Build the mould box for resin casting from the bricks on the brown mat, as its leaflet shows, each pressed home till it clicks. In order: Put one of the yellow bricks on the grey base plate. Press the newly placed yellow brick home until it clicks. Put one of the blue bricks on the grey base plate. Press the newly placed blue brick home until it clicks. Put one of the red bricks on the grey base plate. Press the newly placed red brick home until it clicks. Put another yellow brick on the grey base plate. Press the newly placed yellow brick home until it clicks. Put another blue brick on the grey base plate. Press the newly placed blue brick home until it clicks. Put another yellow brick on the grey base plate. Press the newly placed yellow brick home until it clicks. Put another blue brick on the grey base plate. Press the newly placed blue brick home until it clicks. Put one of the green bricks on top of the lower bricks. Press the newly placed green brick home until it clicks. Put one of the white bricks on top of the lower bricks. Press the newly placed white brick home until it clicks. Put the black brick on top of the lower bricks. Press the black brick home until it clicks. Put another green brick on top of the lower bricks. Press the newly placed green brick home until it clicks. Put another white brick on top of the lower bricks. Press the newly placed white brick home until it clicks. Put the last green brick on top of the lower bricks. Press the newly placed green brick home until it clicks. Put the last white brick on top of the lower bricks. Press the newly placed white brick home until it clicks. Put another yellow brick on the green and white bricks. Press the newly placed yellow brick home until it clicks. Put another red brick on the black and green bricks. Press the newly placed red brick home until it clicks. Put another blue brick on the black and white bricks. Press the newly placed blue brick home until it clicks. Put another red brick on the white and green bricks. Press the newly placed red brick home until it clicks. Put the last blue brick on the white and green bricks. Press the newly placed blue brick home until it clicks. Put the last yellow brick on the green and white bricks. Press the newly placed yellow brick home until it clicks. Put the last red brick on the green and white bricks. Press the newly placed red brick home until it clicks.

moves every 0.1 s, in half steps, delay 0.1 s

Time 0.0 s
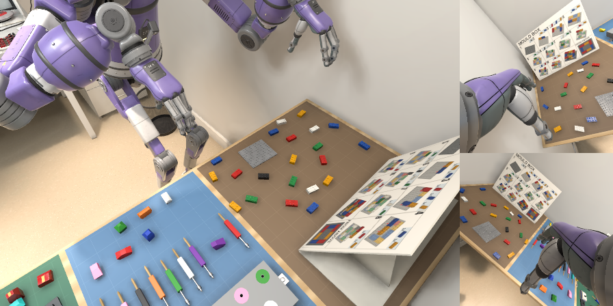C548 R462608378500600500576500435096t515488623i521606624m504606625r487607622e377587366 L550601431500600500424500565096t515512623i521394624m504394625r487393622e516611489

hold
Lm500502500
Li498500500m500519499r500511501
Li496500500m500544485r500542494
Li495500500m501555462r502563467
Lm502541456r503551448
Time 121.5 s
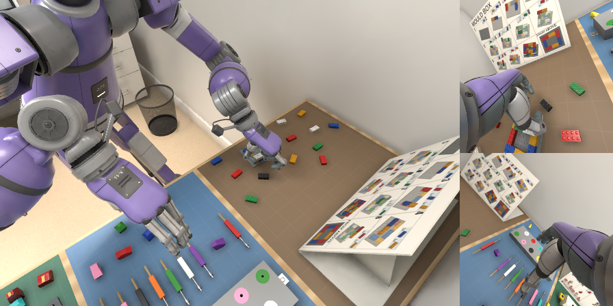C548 R464608308500600500586500449096t515488623i521606624m504606625r487607622e383587282 L517654374500600499406500534028t516483607i516423608m507456574r490460566e487621457

L501540494502466500500
L500534498502482500500
L500518498
hold
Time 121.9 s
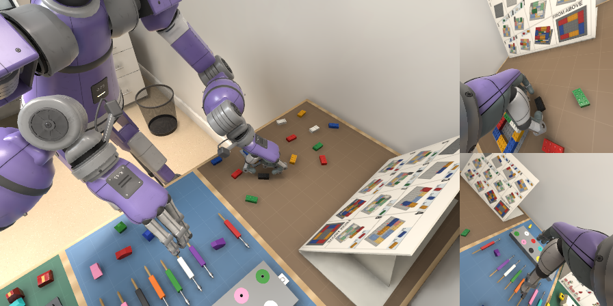C548 R464608308500600500586500449096t515488623i521606624m504606625r487607622e383587282 L517662372500600500400500507028t516483607i516423608m507456574r490460566e482626448

L500500500500500500500
Li500501500
L500508500t501495500i501505500
L500518500500498500500e500498502
L500520500i501505500
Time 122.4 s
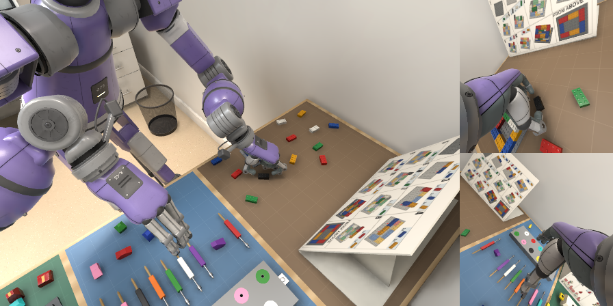C548 R464608308500600500586500449096t515488623i521606624m504606625r487607622e383587282 L518663372500600500400500506025t516481607i517426608m507456574r490460566e482626448

L500510500t500498500i500505500
Lt500498500i500505500
Li500505500
Lt501497500i501505500
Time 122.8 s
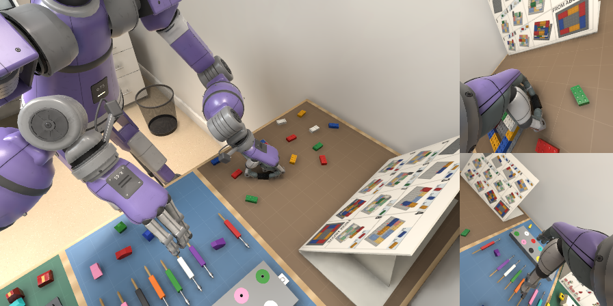C548 R464608308500600500586500449096t515488623i521606624m504606625r487607622e383587282 L517665372500600500400500506019t517477607i517431608m507456574r490460566e482626449

Lt500500499i500501499
Lt500496498i501503498m500500498r500500498
Lt500493498i501506497m500500497r500500497
L502492500t500493498m500500497
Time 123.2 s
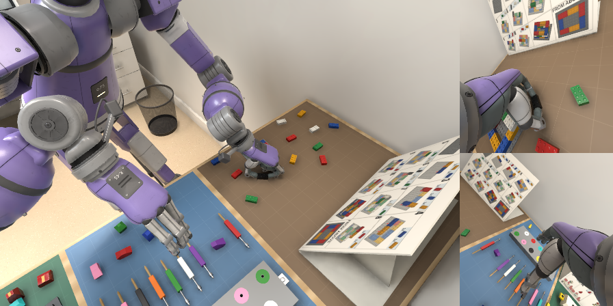C548 R464608308500600500586500449096t515488623i521606624m504606625r487607622e383587282 L517665372500600500400500506016t517476606i518433607m507456572r490460564e482626449

L502478500t500493498i501509497m500500497r500500497
L506460509500510500500m500500497r500500497
L508446525500526500500m500500497
L517454543500546500500m500500497r500500497
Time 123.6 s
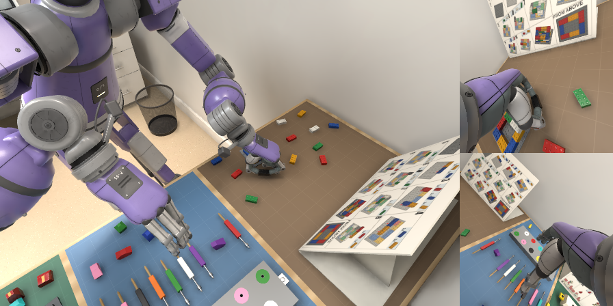C548 R464608308500600500586500449096t515488623i521606624m504606625r487607622e383587282 L518658374500600500401500514016t517475607i517433608m507456568r490460561e484624452

L521478559500562500500
L522496567500572502500m500500497r500499497e527420627
L523500569500576502500e524402624
L522504565500572500500e517402603
